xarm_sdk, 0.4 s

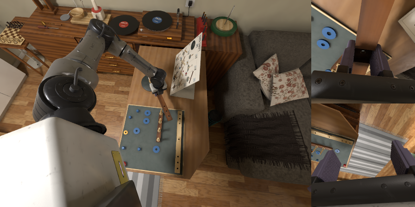R 545 -251 513, 0 0 -100, 0 -100 0, 94. L 357 400 159, 0 -1 -100, 100 -5 0, 30. Base. Head 66 68. Camera 183 52 907, 15 35 -92, 91 -41 0
right.set_servo_cartesian([545.5, -251.3, 513.3, -180.0, -0.1, 0.0])
right.set_gripper_position(850)
left.set_servo_cartesian([356.7, 399.8, 159.4, 179.9, 0.5, 87.0])
left.set_gripper_position(270)
base.move(0.0, 0.0, 0.0)
head.move(65.9, 67.7)

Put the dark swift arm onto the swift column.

right.set_servo_cartesian([545.6, -251.3, 513.4, -180.0, -0.1, 0.0])
left.set_servo_cartesian([371.4, 511.5, 154.3, 179.8, 0.1, 97.7])
left.set_gripper_position(2)
head.move(65.8, 67.7)
